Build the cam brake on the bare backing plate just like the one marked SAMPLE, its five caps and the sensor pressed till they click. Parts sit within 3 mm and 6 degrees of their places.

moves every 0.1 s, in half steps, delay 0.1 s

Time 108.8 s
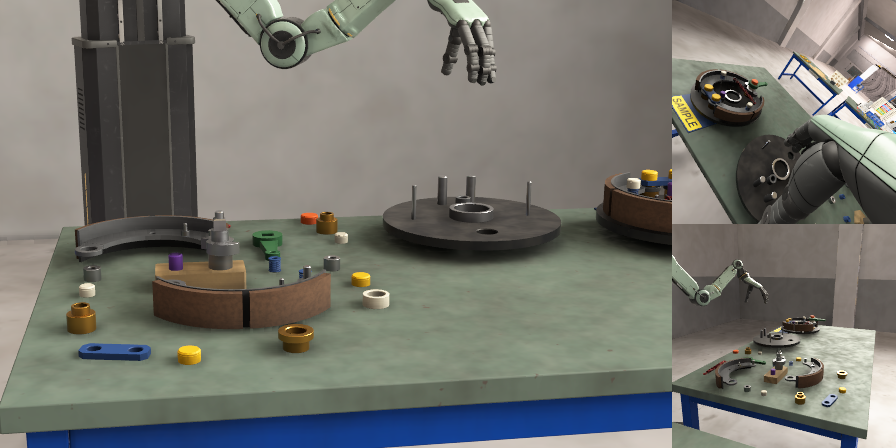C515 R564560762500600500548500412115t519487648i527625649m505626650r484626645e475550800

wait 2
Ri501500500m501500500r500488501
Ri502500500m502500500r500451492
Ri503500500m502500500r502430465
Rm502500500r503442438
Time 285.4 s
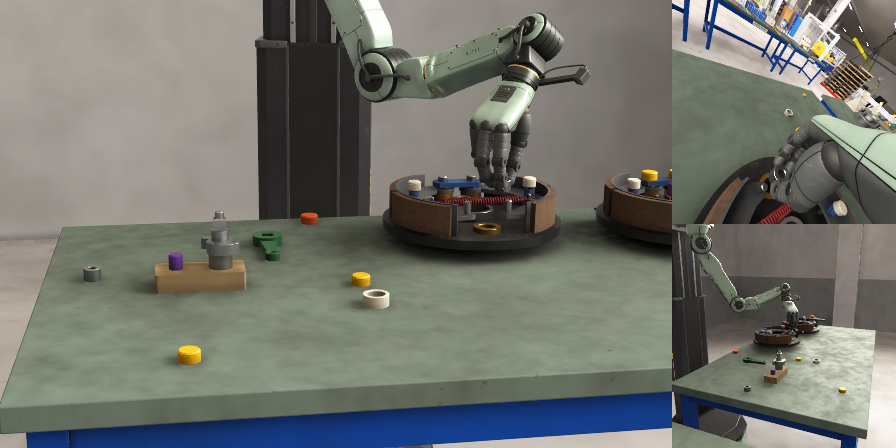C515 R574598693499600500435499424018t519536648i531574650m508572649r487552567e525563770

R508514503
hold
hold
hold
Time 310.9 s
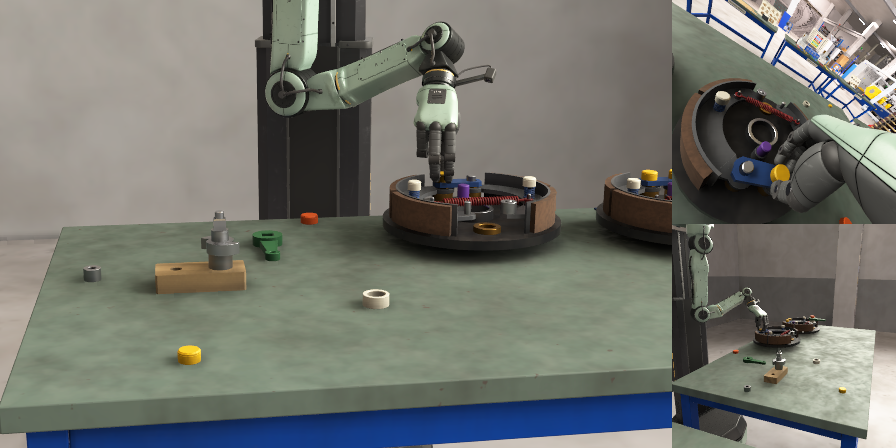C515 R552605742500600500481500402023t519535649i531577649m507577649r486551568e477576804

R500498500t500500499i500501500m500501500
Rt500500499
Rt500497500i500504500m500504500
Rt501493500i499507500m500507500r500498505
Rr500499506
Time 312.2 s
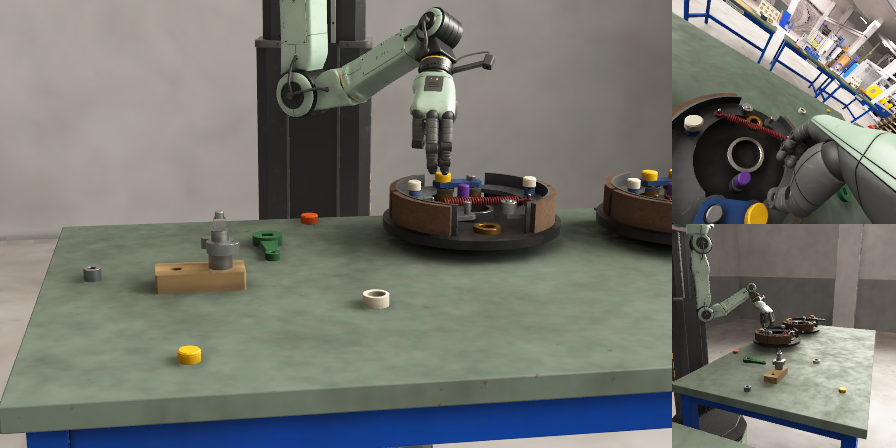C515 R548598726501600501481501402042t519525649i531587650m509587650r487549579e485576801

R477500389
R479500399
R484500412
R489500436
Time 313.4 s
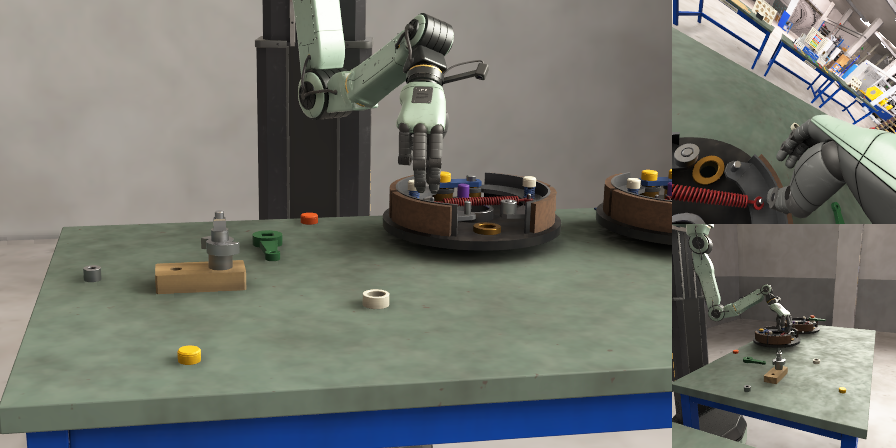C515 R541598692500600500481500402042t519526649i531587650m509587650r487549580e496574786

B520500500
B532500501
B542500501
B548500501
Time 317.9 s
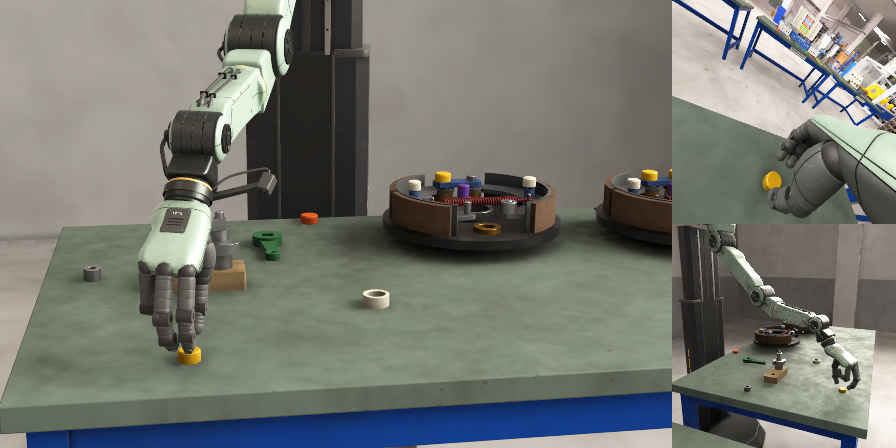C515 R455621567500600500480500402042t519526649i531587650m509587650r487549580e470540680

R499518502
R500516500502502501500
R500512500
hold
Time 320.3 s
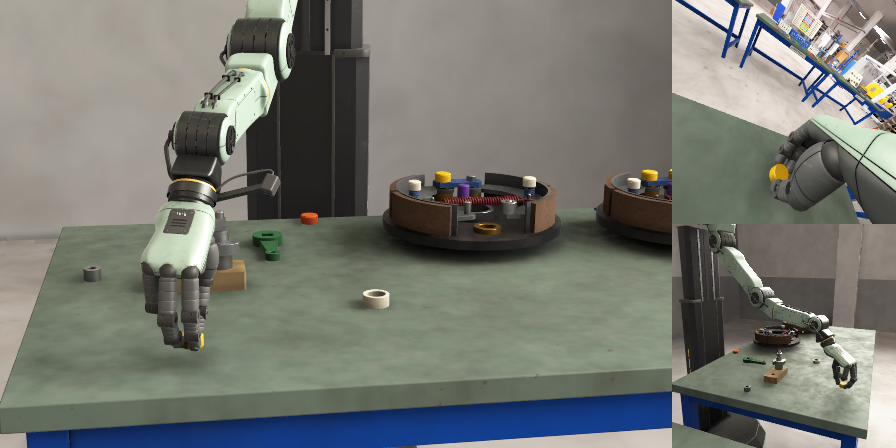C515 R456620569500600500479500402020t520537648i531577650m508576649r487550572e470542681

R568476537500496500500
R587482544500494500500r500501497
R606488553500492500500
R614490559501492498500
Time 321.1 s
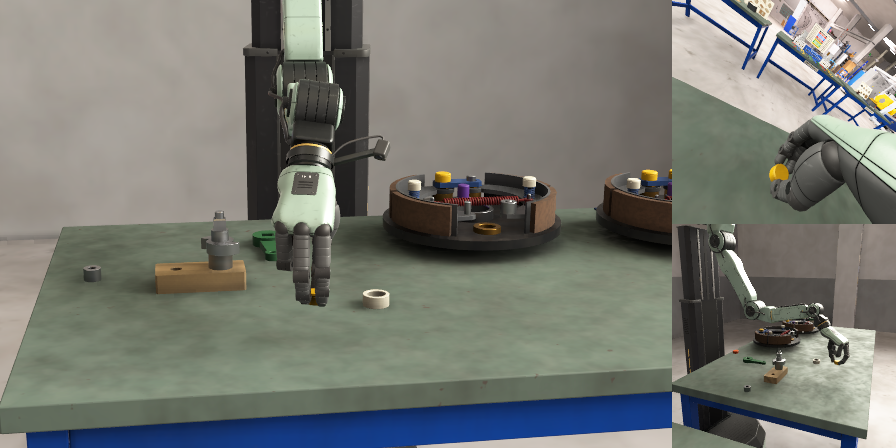C515 R498613590499600500488500401020t520537648i531577649m508576649r487551568e487562705

R610490567503492500500
R604490574503492500500
R598490582501492498500
R591490592501492498500
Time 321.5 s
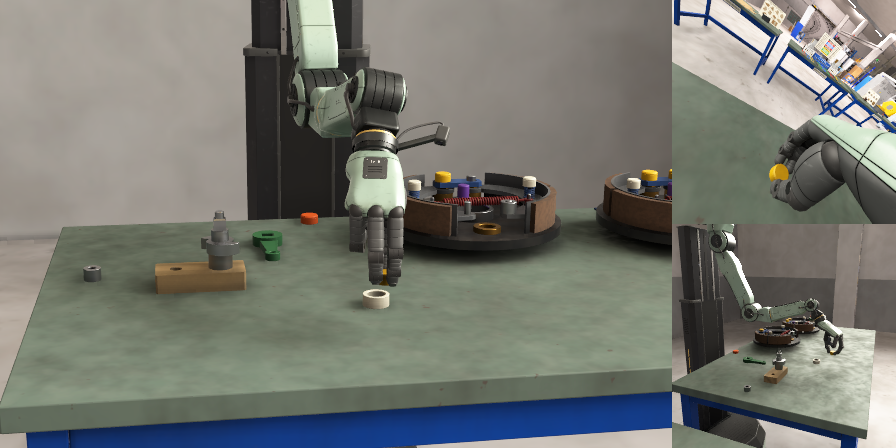C515 R522610605499600500494500400020t520537649i531577649m508576649r487551568e494567715

R584490597501490498500
R583490599503490500500
R582490597503492500500
R582490597503492500500
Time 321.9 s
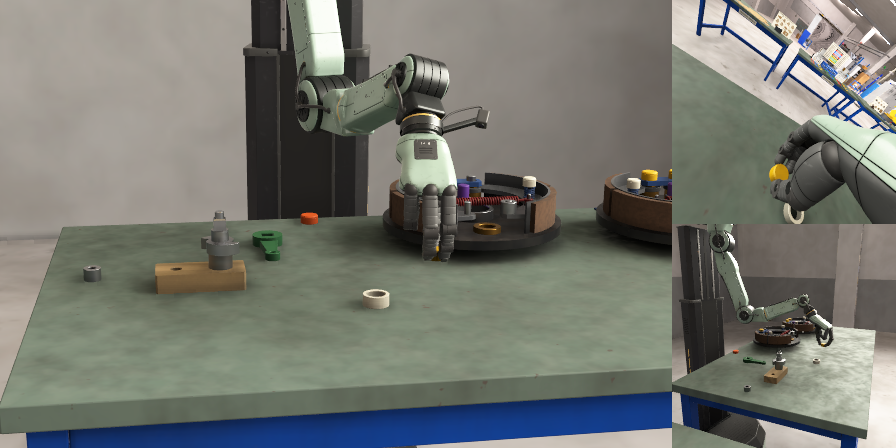C515 R540607626500600499500499400020t520537649i531577649m508576649r487551568e496571729

R578490599503492500500
R571488605501490498500
R563488611501490498500
R551488617503490500500
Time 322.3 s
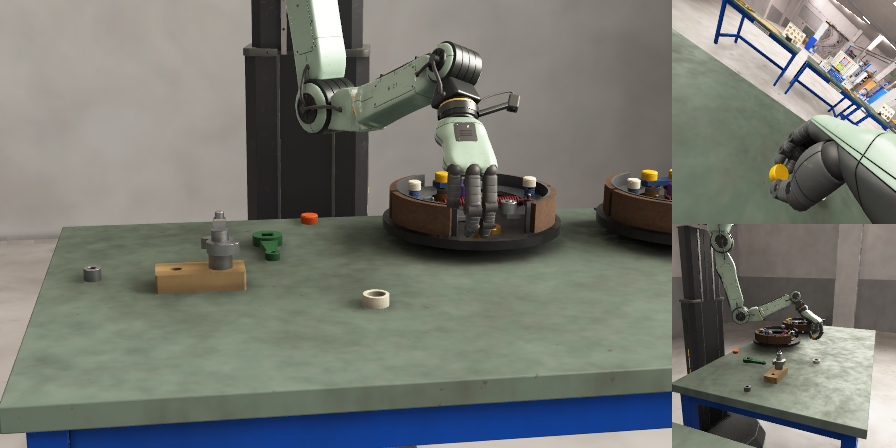C515 R557605648500600499507499400020t520537649i531577649m508576649r487551568e497574739

R542488620503490500500
R538488622503490500500
R535488622503490500500
R532488623502490501500
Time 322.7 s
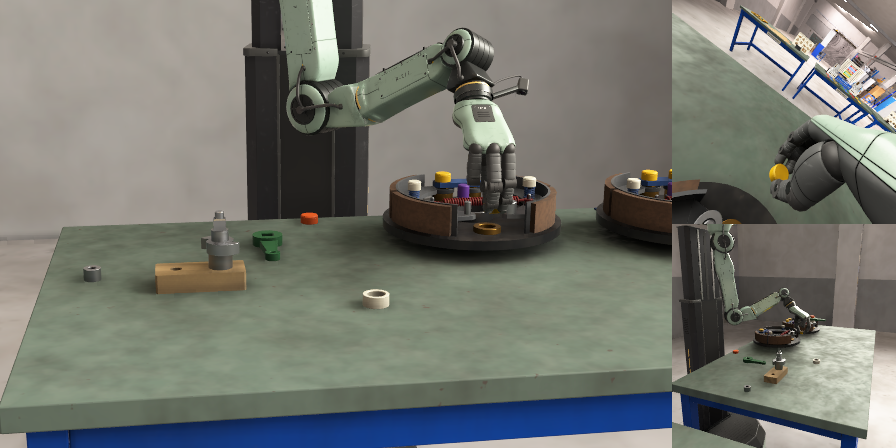C515 R566602675500600499513499401020t520537649i531577649m508576649r487551568e492575749

R528488625502490501500
R517488626504490501500
R505486625504490501500
R494486624503488500500
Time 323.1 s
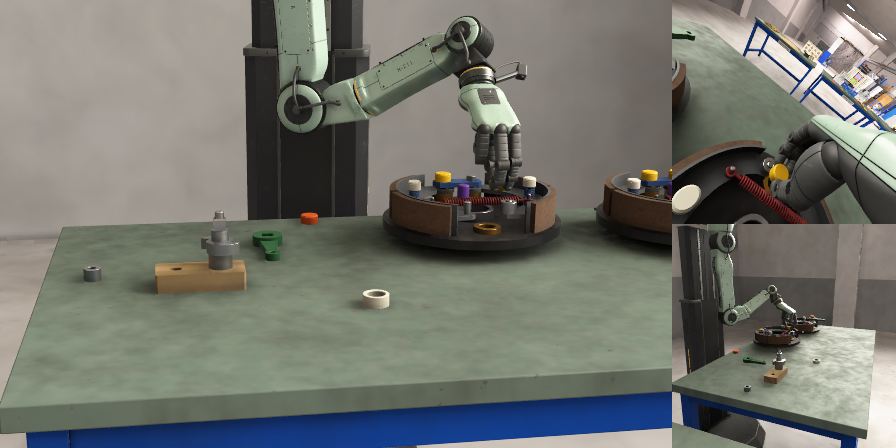C515 R571598702500600498520499402020t520537649i531577649m508576649r487551568e486576755

R485486619503488500500
R481488611504490501500
R482490607504490501500
R482500599504490501500
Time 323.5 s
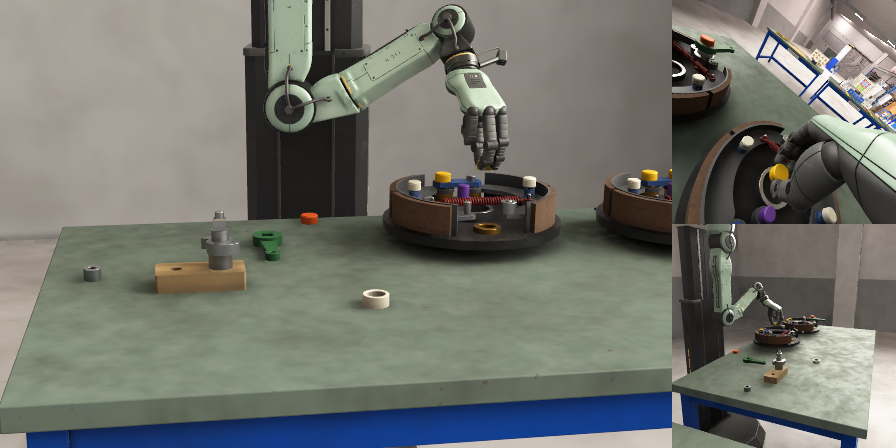C515 R568595728500600498528498404020t520537649i531577649m508576649r487551568e479576756

R483516588503492502500
R488528562503494502500
R495536529
R501528508
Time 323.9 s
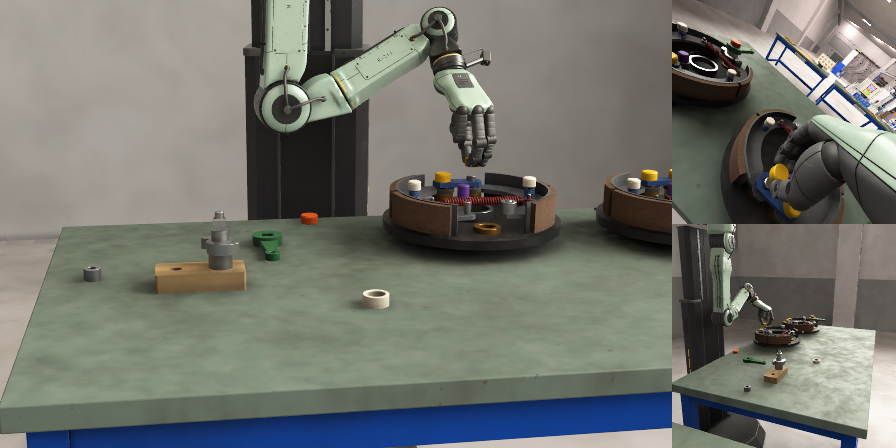C515 R565599744500600499533499405020t520537649i531577649m508576649r487551568e474576754

R502512501
hold
hold
hold
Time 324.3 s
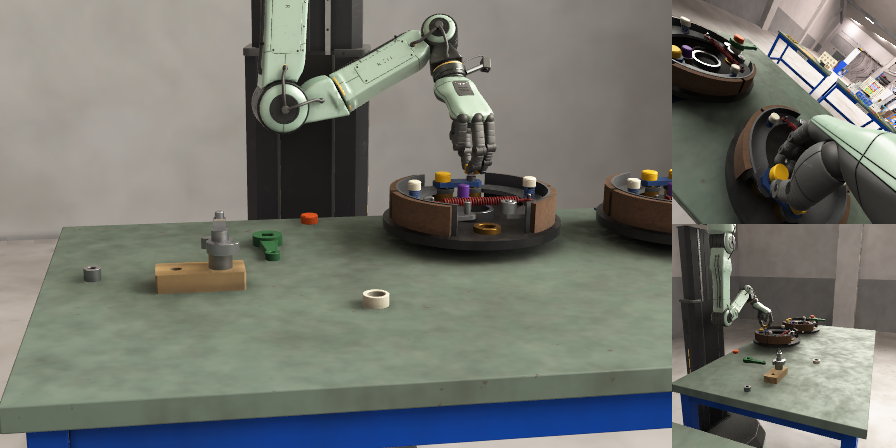C515 R565601744500600500533500406020t520537649i531577649m508576649r487551568e473576754

R499500502
R498500503t502529489m500487495r500501499
R499502502
R500506500
R500510500
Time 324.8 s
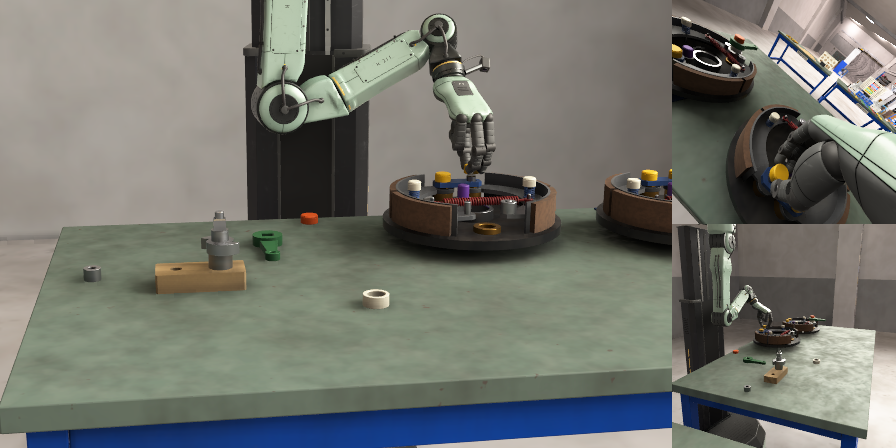C515 R565602745500600500533500406020t519537648i531577649m508576650r486552567e473575754

R500510500
R500510500
R500508500
R500508500
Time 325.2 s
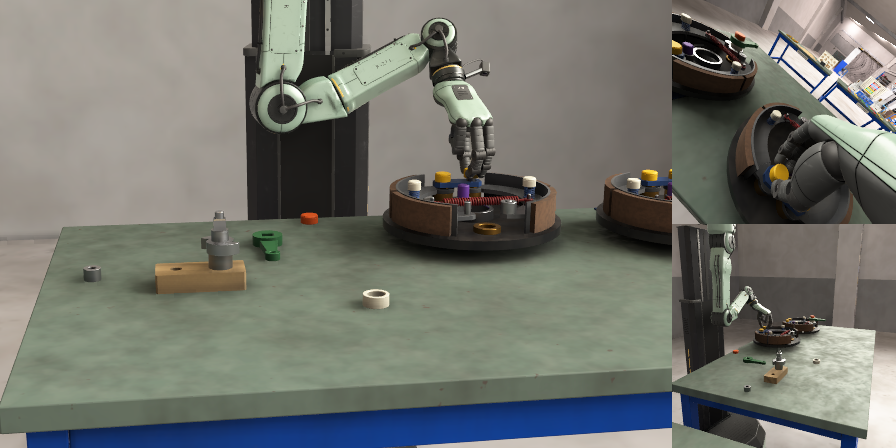C515 R565604745500600500533500406020t519537648i531577649m508576650r486552567e472575754

R500510500501500498500
R500510500
R500512500
R500516500
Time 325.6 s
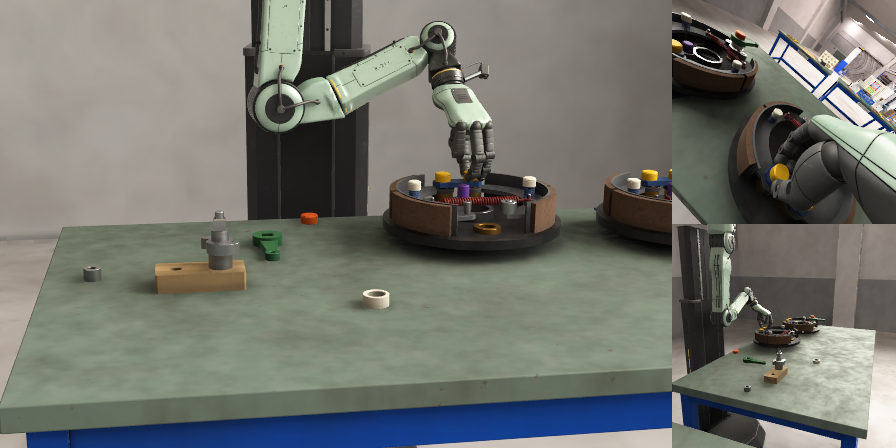C515 R565605745501600500533500406020t518537648i531577649m508576650r486552567e471575753

R502518501
R502518501
R503500500500500500500
R502500501
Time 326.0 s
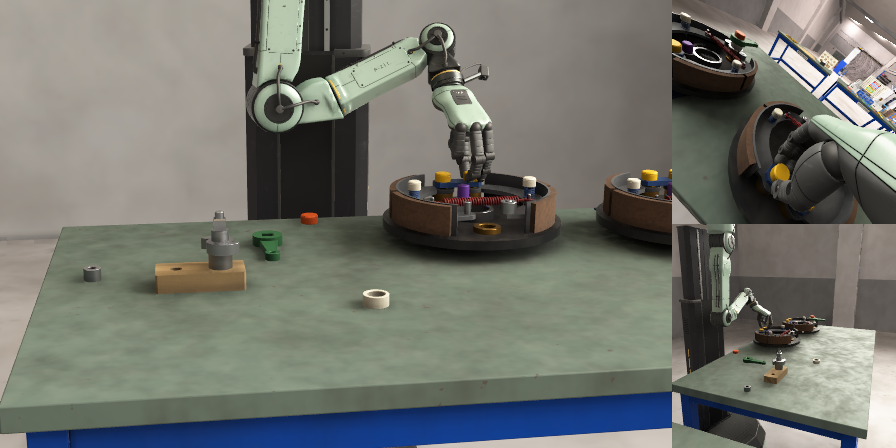C515 R565606745501600500533500405020t518537648i531576649m508576649r486552567e471575753

hold
Rt505529489i498487496m499486494
hold
hold
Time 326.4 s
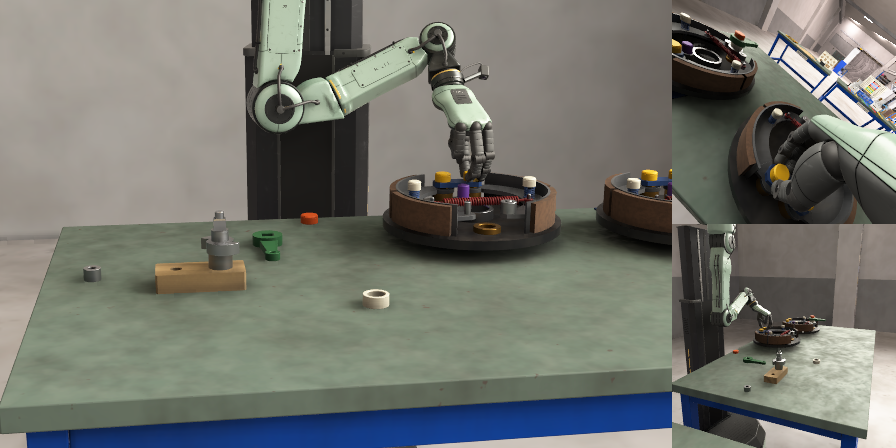C515 R565605745501600500533500405020t518537648i531577649m508576649r486552567e471575753

R500502500500498503500t503523492i498489497m500489496
R500500500t501509498i499496499m500495499
Rt500499500i499500500m500501500
R502500501i500501500
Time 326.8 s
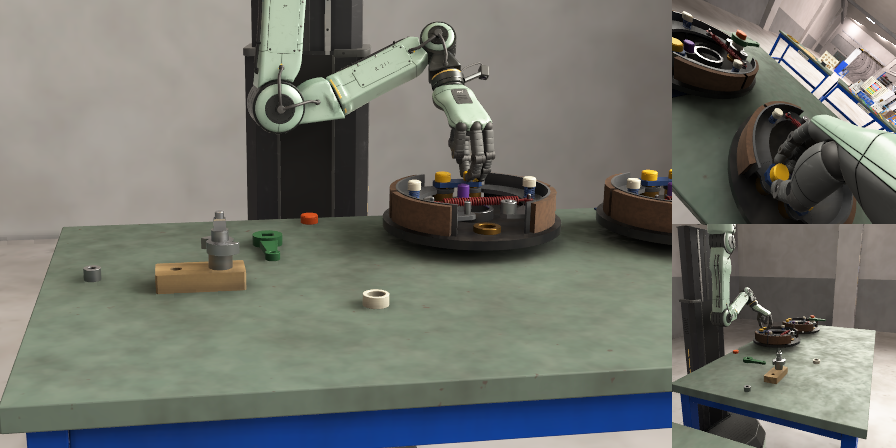C515 R565605745500600500533500406021t518537648i532577650m508576650r486552567e471575753

hold
Rt500500499i500501500m500501500
R500500500t500498500i500502500m500502500
Rt500492500i500507500m500506500r500499503
Rt501493501i499507500m500507500r500499506
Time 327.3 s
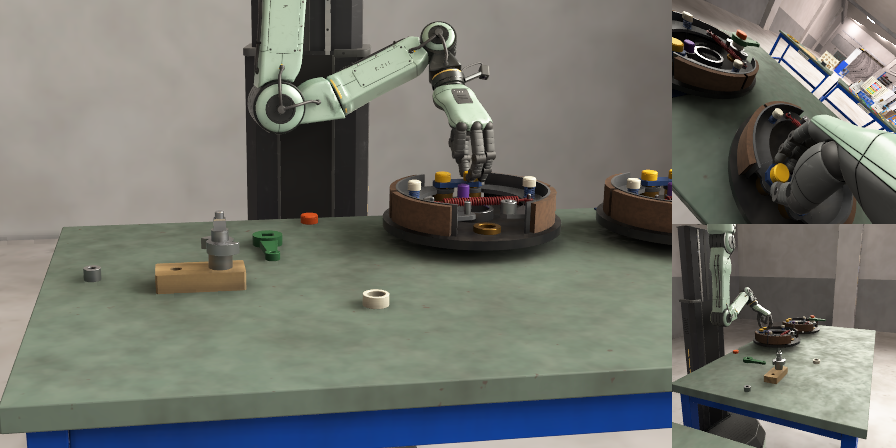C515 R565605745500600500533500406027t518534648i532580650m508580650r487552567e472575753

Ri499504500m500504500r500499506
R500492497r500499507
R500474490t501498500i500501500m500501500r500499506
R502462474500498500500r500498505
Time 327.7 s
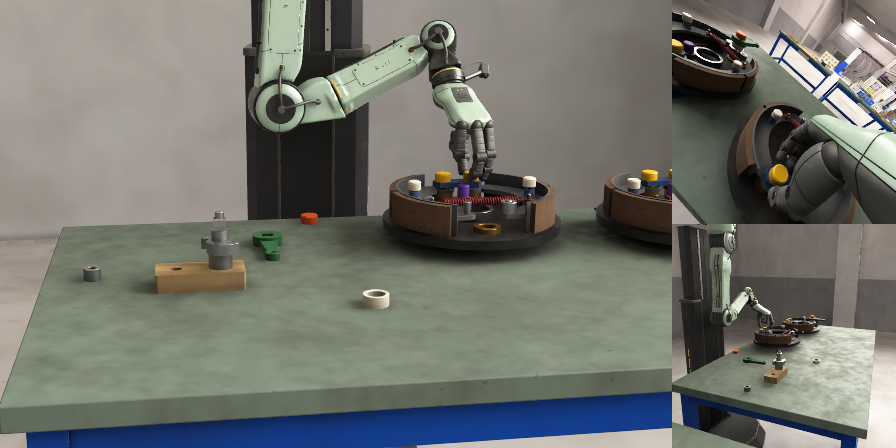C515 R565604744500600500533500406039t519527649i531586650m508585650r487550576e472575754

R505468441500496500500
R507478415500496500500
R507488405500494500500
R507494405498494499500i500499500
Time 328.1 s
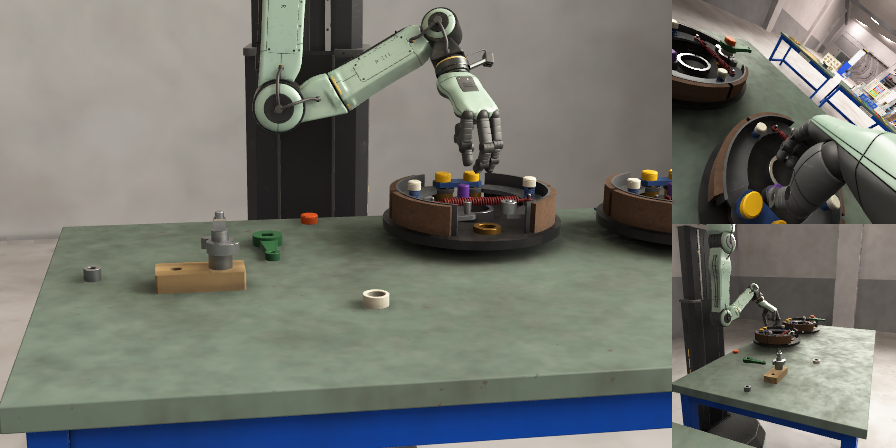C515 R566597730500600501536501407042t520526649i531587650m508586650r487548579e473576756

R509498406497494498500
R508498403497494498500
R508498400497496500500
R505498398497496500500
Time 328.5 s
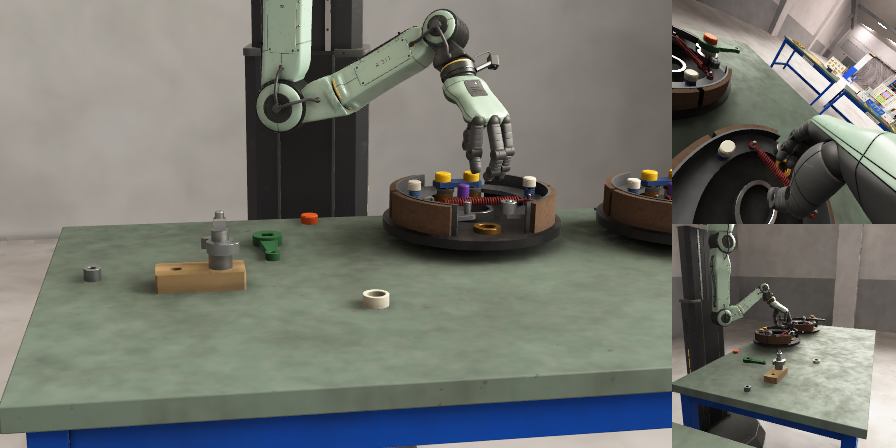C515 R567597709500600501541501409041t520526649i531586650m508586650r487548579e476576758

R496498396498494499500
R486498396498492499500
R468496400496494499500
R450498407496494499500
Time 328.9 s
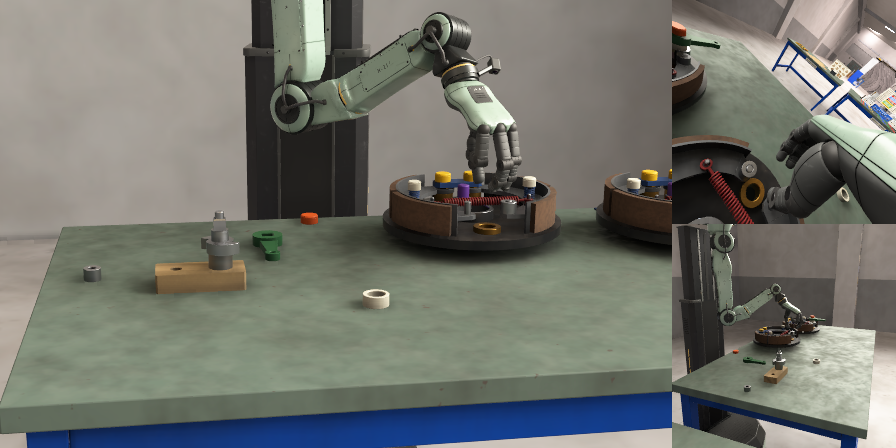C515 R565596686500600501546501411041t520526649i531586650m508586650r487548579e484576755

R440498411498494499500
R430498417498494499500
R425498417497494500500
R423498416499494502500
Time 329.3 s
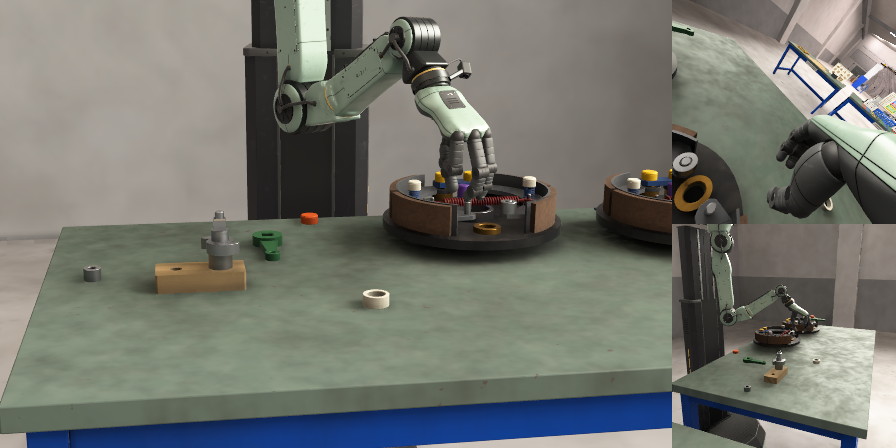C515 R551596667501600501550500413041t520526649i531586650m508586650r487548579e485576753

R422498418499494502500
R415498420499494502500
R407498421499494502500
R395498433497494500500
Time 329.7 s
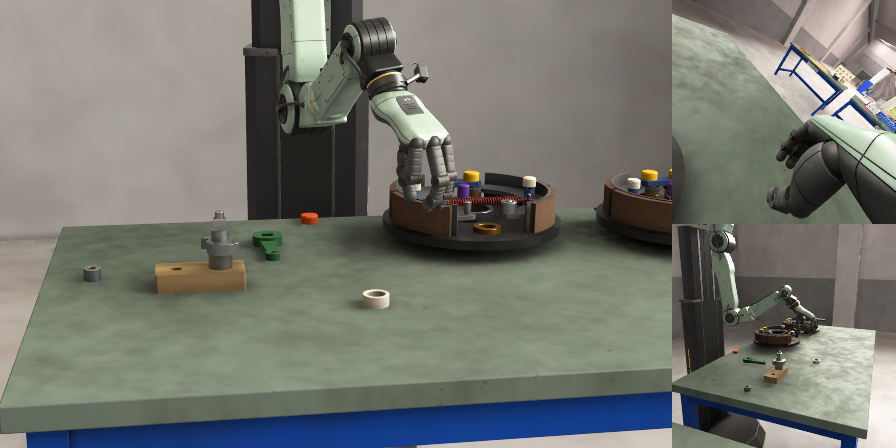C515 R532595649500600501555501416041t520526649i531586650m508586650r487548579e487575745

R386498451497492500500
R380496466499492502500
R375496475500494503500
R372498480500494503500
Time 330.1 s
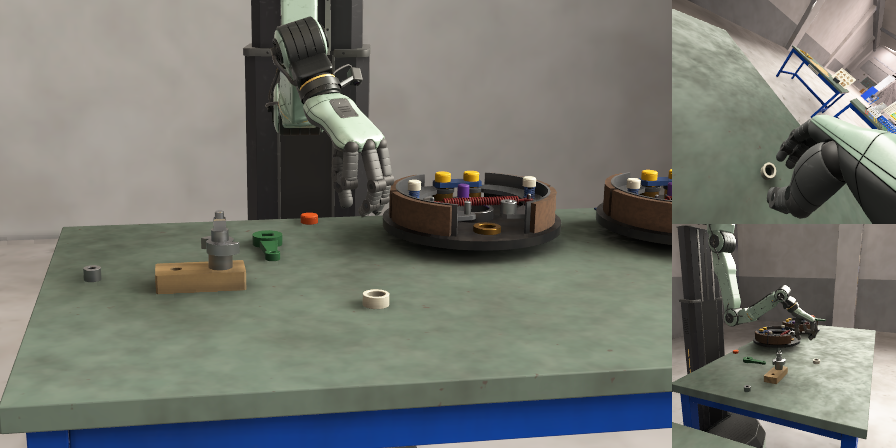C515 R506595639501600500560500420041t520526649i531586650m508586650r487548579e483574738

R371498482502494501500
R371498482502494501500
R369498483500492503500
R368498495500492503500
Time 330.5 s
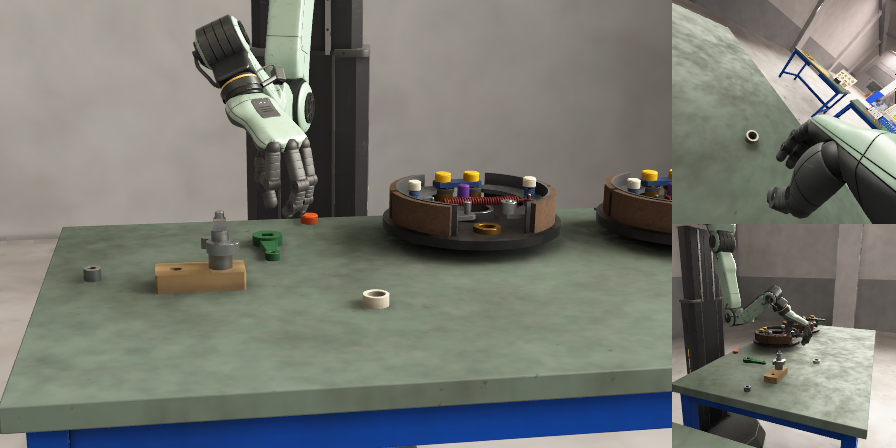C515 R477594635501600500564499423041t520526649i531586650m508586650r487548579e476573732

R370496506500494503500
R371496520500494503500
R374498530502492501500
R375498535502492501500
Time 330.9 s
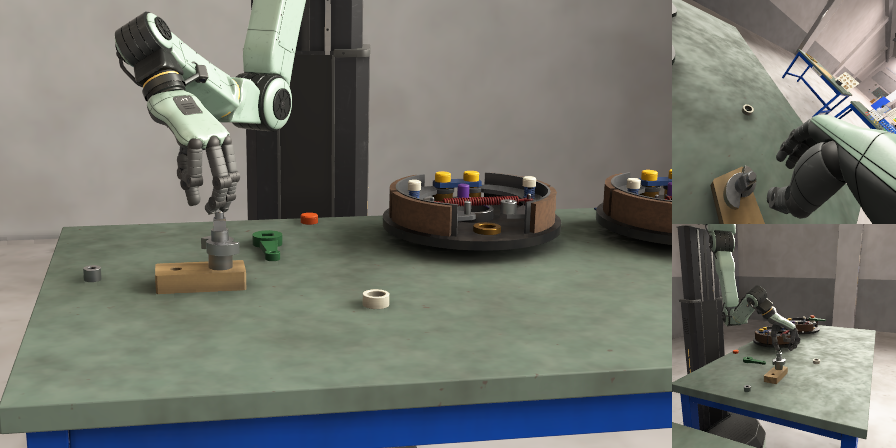C515 R448593638501600500568499427041t520526649i531586650m508586650r487548579e466570726

R375498535502494501500
R375500535502494501500
R375502535502492501500
R387526532500494503500
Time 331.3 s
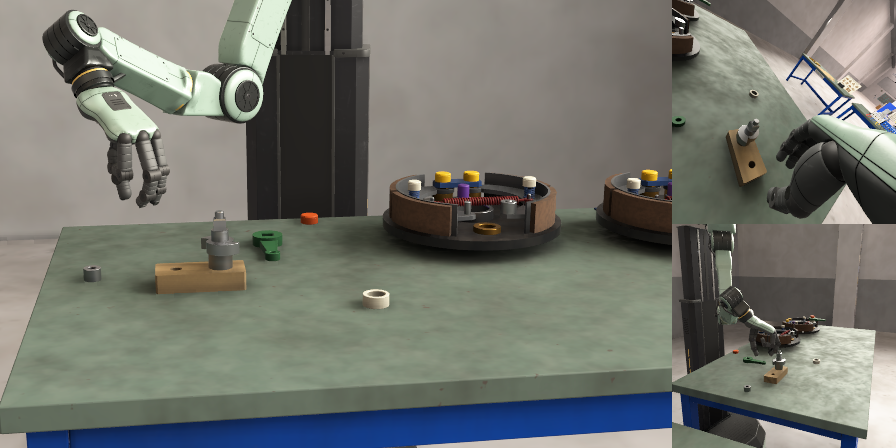C515 R421593647501600499572499431041t520526649i531586650m508586650r487548579e452566723

R407562527502496504500
R441588518503496502500
R475596506
R497584500
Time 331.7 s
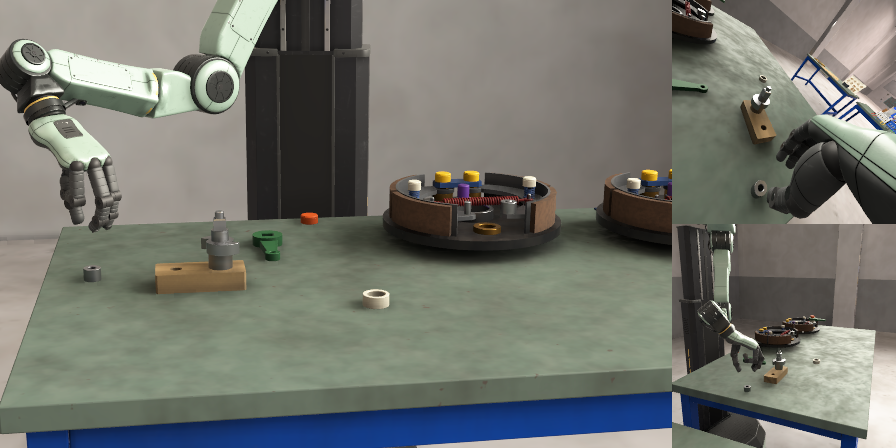C515 R403608652502600500575499434041t520526649i531586650m508586650r487548579e442561723

R504558498
R504532498
R503512500
hold
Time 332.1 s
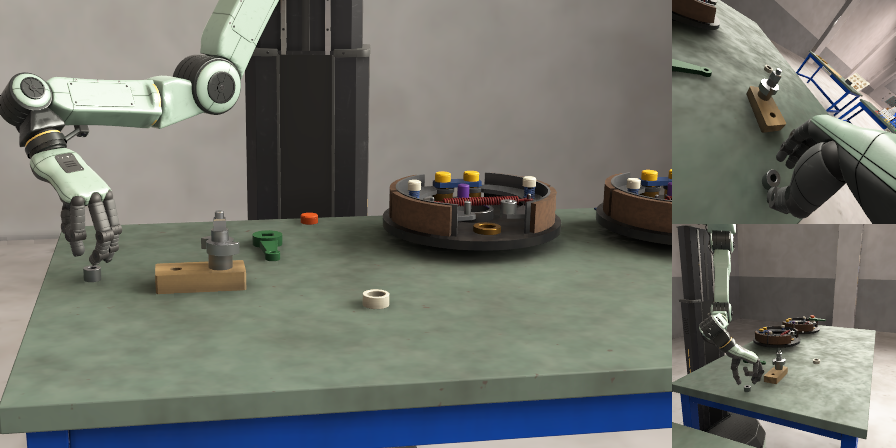C515 R403619652501600501575500434041t520526649i531586650m508586650r487548579e442562723

hold
R503512500499500502500
R504522498
R504524498
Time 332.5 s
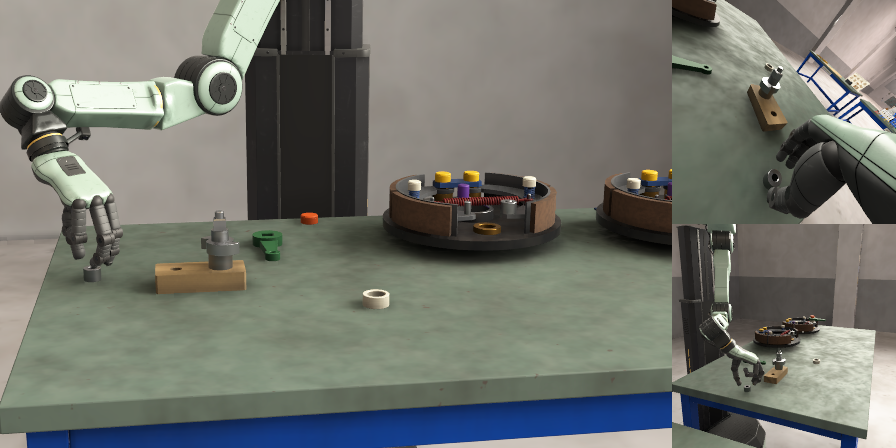C515 R403621652500600500575500434041t520526649i531586650m508586650r487548579e443562723

R501522498
R500520500
R500514500
R500506500
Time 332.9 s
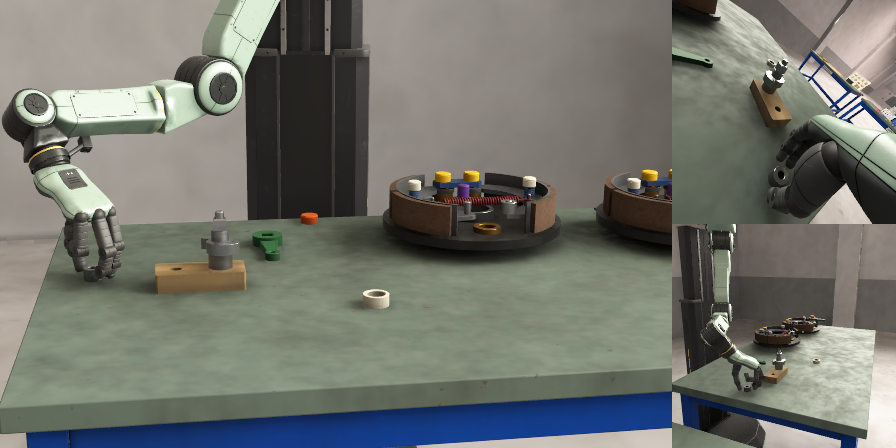C515 R404625652500600500575500434041t520526649i531586650m508586650r487548579e443562723

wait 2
Rt500504500i500497500m500497500
Rt500505500i500496500m500495500
Rt500505500i500496500
Rt500505500i500496500m500495500
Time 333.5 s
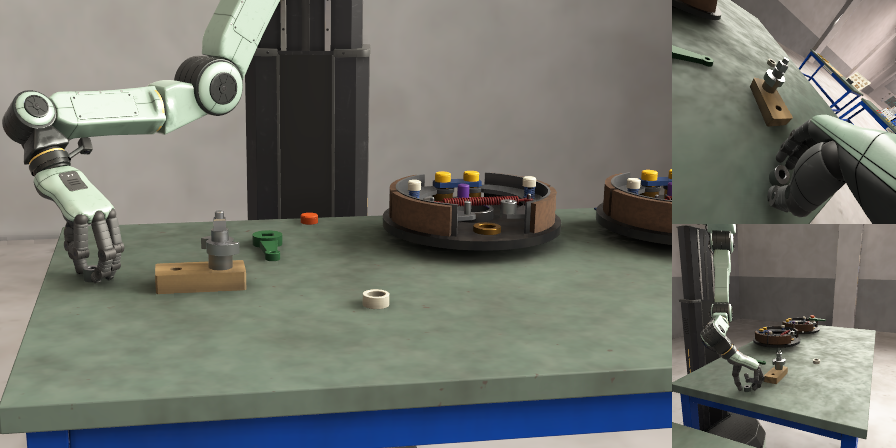C515 R404626652500600500575500434035t520529649i531583650m508583650r487548579e443562723

Rt500504500i500496500m500495500
Rt500504500i500496500m500495500
Rt500505500i500495500m500495500
Ri500495500m500495500
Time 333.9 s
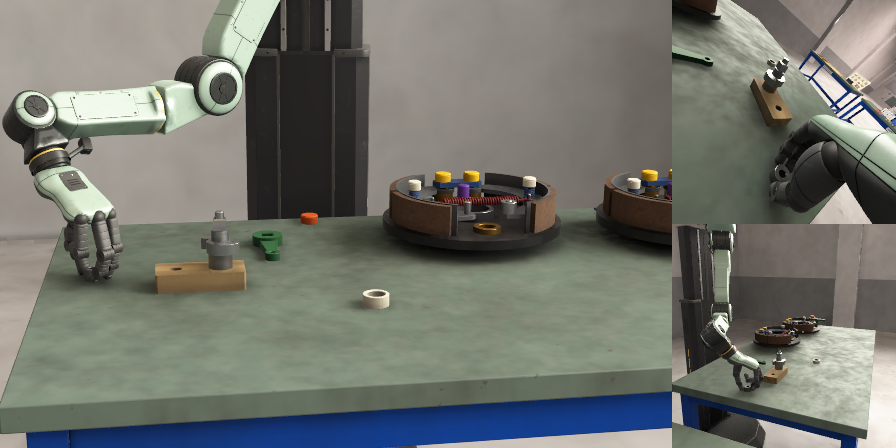C515 R404626652500600500575500434025t520534649i531578650m508577650r487548579e443562723

Rt499499500i500495500m501500500
Rt500506498i499498499m500498498
Rt501515496i499496498m500494497r500500497
Rt502521494i499494498m499491497r500500496
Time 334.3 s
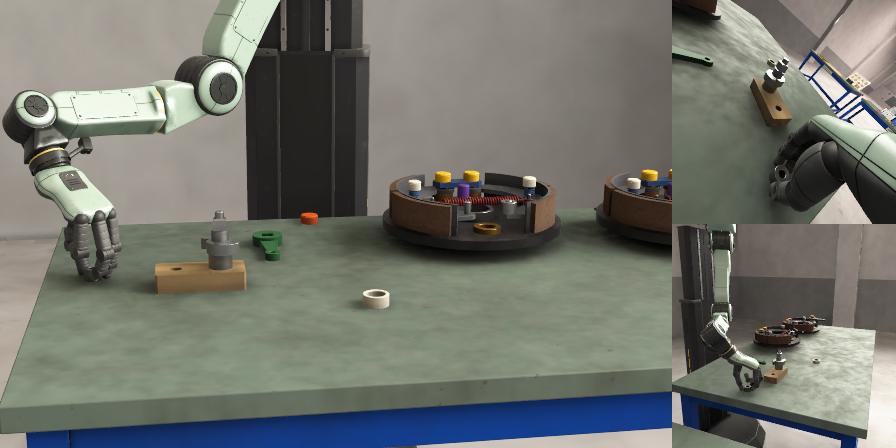C515 R404626652500600500575500434022t519534649i531575650m508575650r487548579e443562723

R500498500t501516496i499494498m499493498
R500492500i499493498r500500497
R502482501m500492497r500500497
R504470501i499492498r500500497
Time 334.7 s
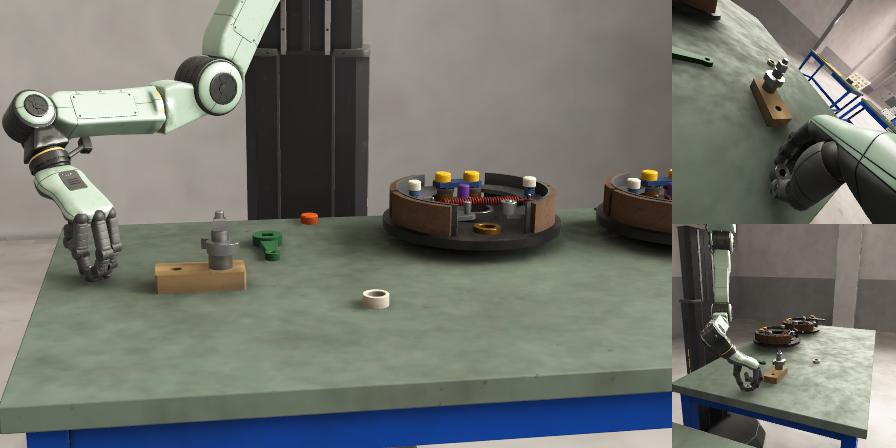C515 R404625652500600500575500434019t520537649i531576650m507575650r487548575e443562723

R525462507t501515496r500501497
R559458515500498500500t502518494i498491497m500491496r500501497
R587462524t502521493i498490497m500490496r500501497
R607472528500496500500r500501497
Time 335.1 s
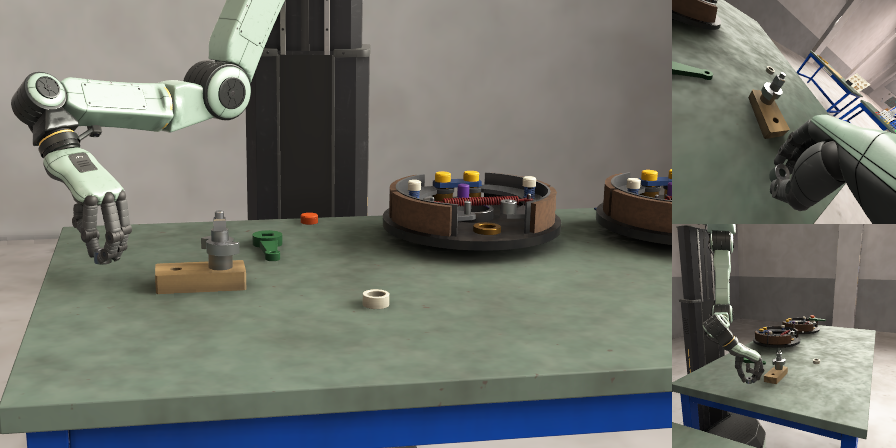C515 R410617653499600500575500434019t520537649i531576650m508575650r487549571e448565726

R619480533m499490496r500501498
R621482532501496498500r500502499
R621482532501494498500
R623482533500494497500
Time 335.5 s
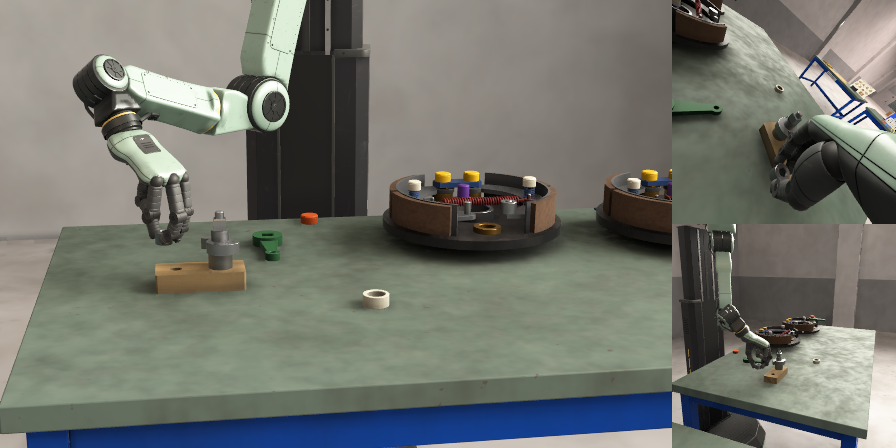C515 R435612660498600500577501436019t520538648i531576650m508575650r487551568e465573737

R623482533501496496500
R623482533501496496500
R621482532500494497500
R621480532
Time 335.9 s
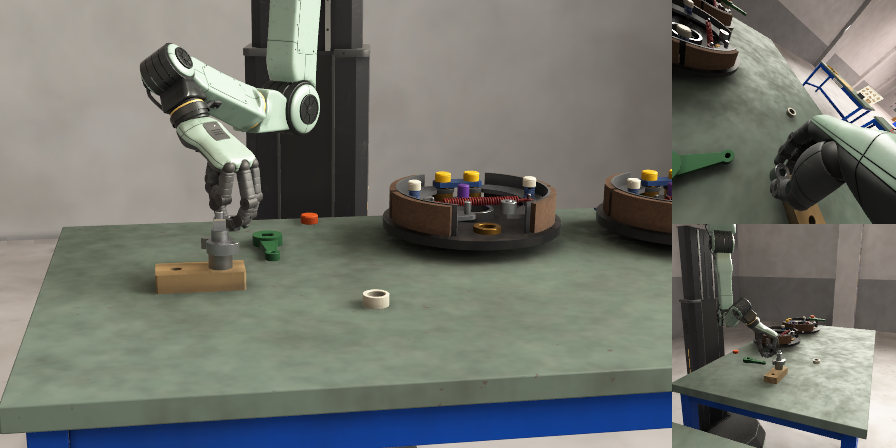C515 R462608667499600500579501439018t520538648i531576650m508575650r487552568e479576750

R621480532500496497500
R617482531500496497500
R611484529500496497500
R604484529500496497500
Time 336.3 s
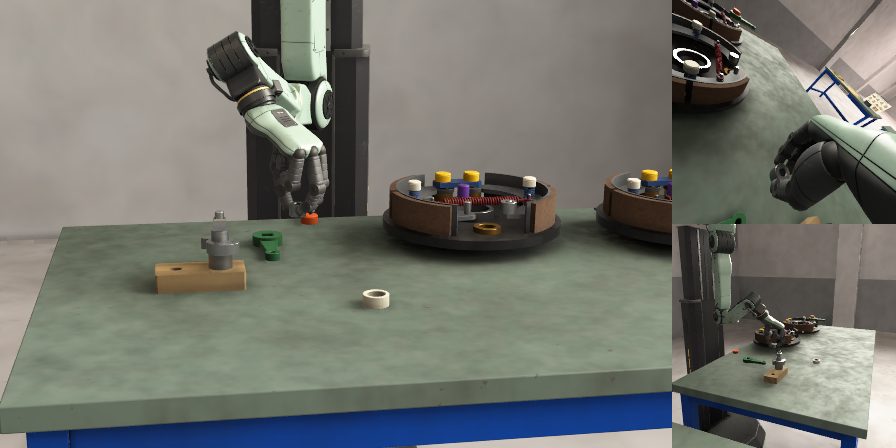C515 R488603673498600500581501441018t520538648i531576650m508575650r487552568e485576764

R599484528501496496500
R596486526501496496500
R592486525500496497500
R590486524500496497500
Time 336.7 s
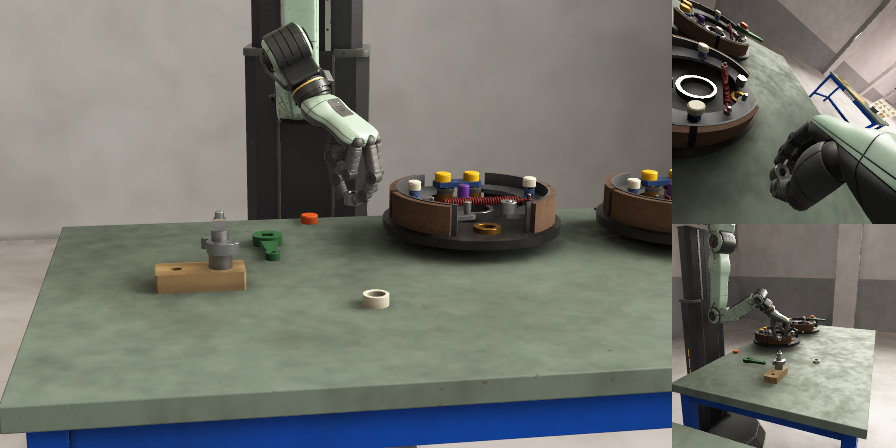C515 R510600679498600500583501444018t520538648i531576650m508575650r487552568e483575771

R590486524
R590486524500496497500t501519494i498489496r500500499
R592486525
R595486524500496497500
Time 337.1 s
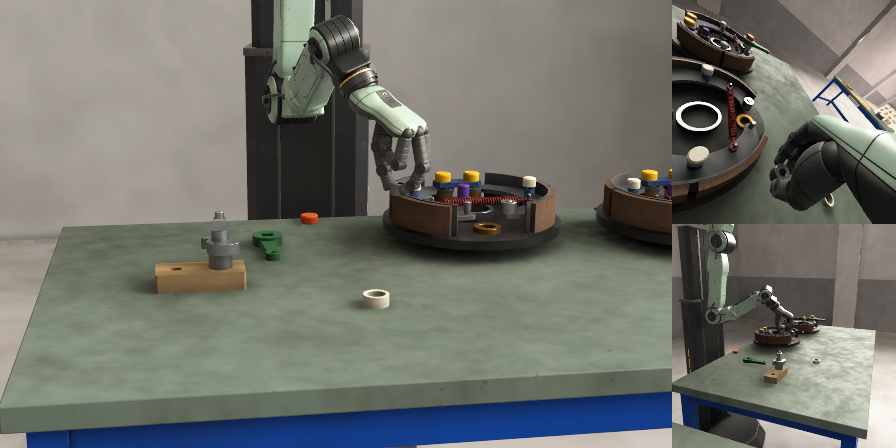C515 R530597684498600500584501446018t520538648i531576650m508575650r487552568e478575770

R595486524
R590496524500496497500
R584512521
R561526516
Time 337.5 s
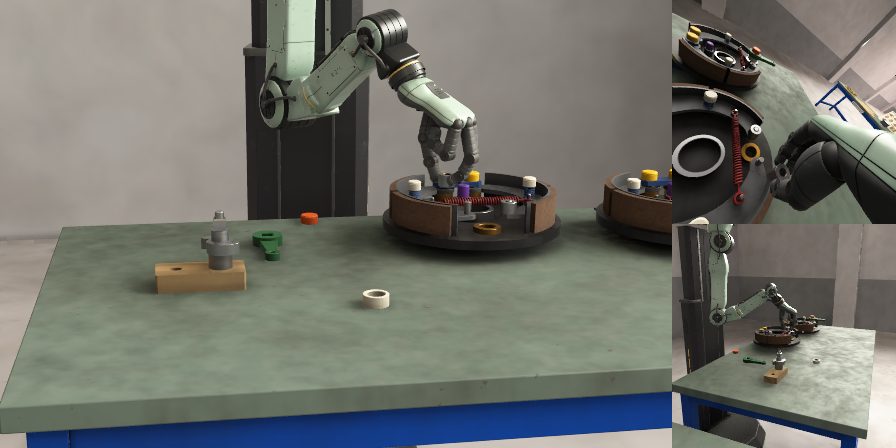C515 R550595689498600500585501448018t520538648i531576650m508574650r487552567e478576763

R528532506
R507526500
R500512500
hold
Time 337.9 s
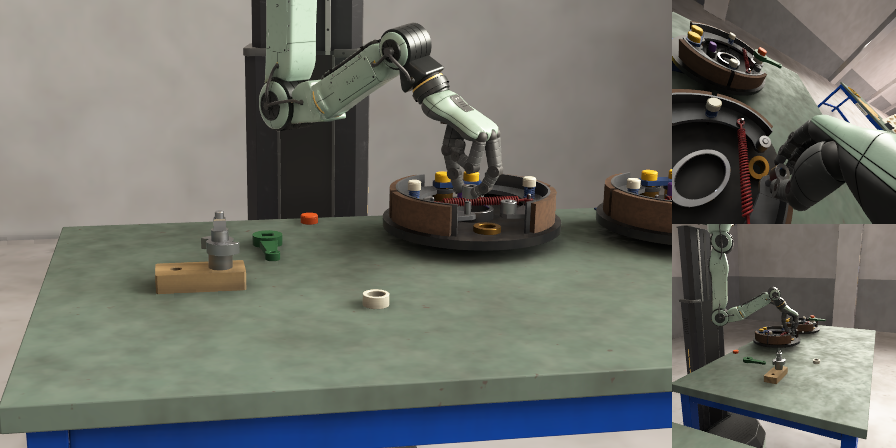C515 R558600691499600500586501448018t520538648i531576650m508574650r487552567e477576762

hold
hold
R499500502501498498500
R498500503
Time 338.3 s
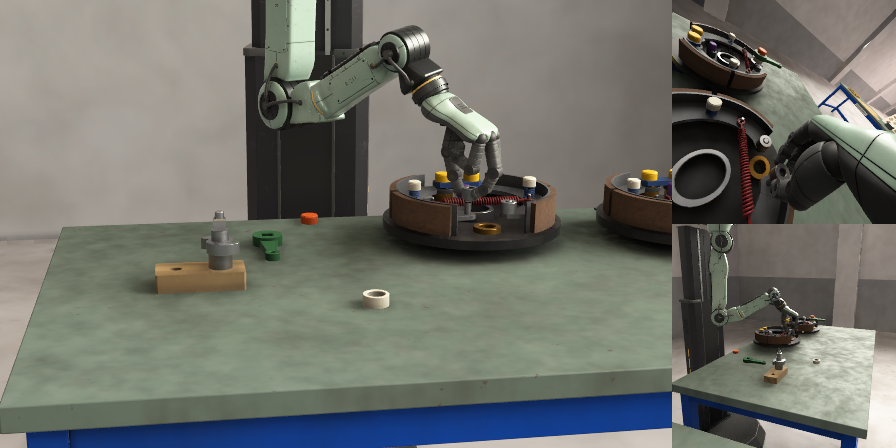C515 R558601691499600500586500448018t520538648i531576650m508574650r487552567e477576762

R496502502
R497506500
R499510502
R500510500
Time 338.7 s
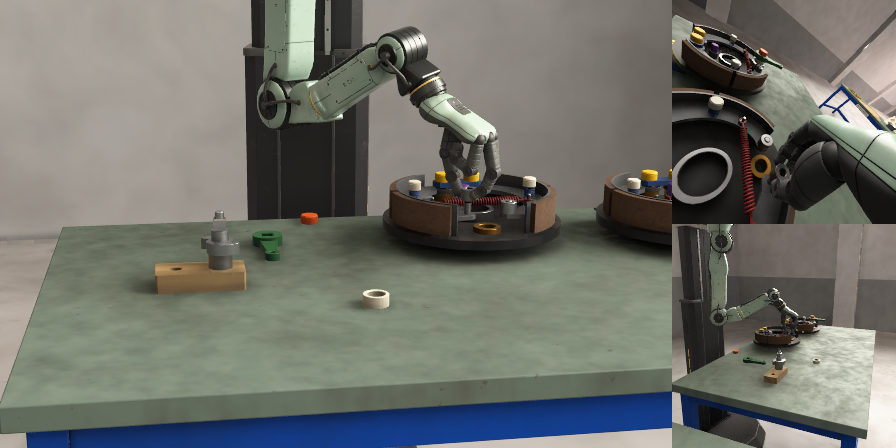C515 R558602691500600500586500449018t520538648i531576650m507574650r487552567e477576763

R500510500
R500512500
R502512501
R502510501
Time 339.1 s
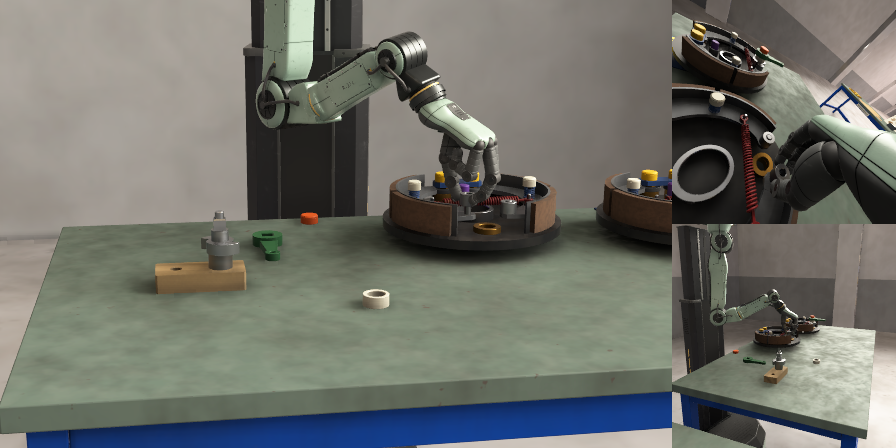C515 R557604691500600500586500449018t520538648i531576649m507574649r487552567e476575764

R502510501
R502510501
R502510501
R502510501
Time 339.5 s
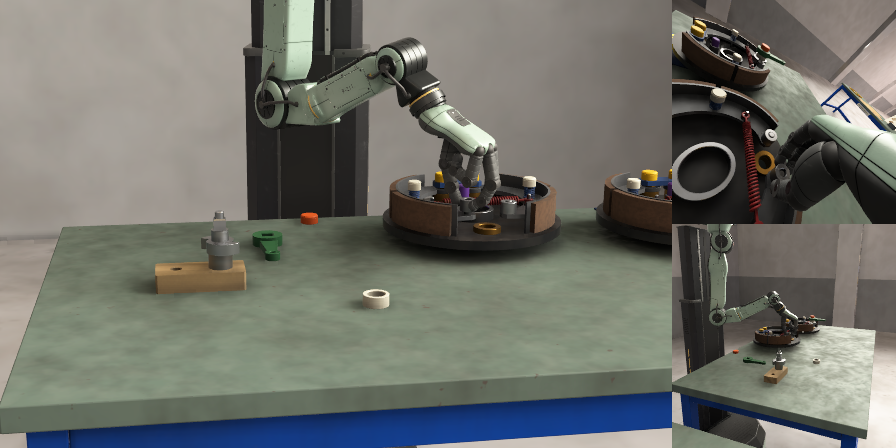C515 R558606691500600500586500449018t520537648i531575649m507574649r487552567e476575764

R502508501
hold
hold
Rt500514496i499493498m500494498
